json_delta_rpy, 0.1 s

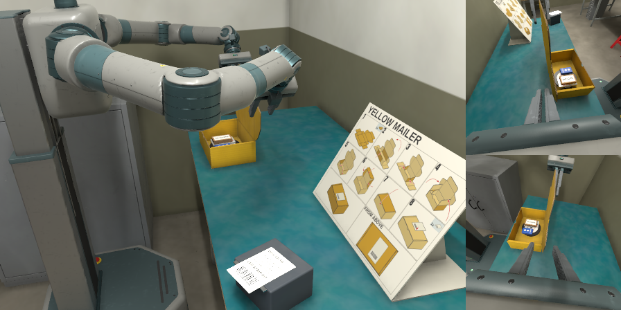R 572 -191 210, 0 71 -71, 100 0 0, 49. L 606 159 170, -1 -71 -71, -100 0 0, 8. Base. Camera 232 -1268 612, 20 88 -44, 97 -24 -5

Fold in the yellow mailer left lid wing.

{"right": {"position": {"x": -0.2, "y": 17.4, "z": -7.0}}, "left": {"grip": 0.07}}
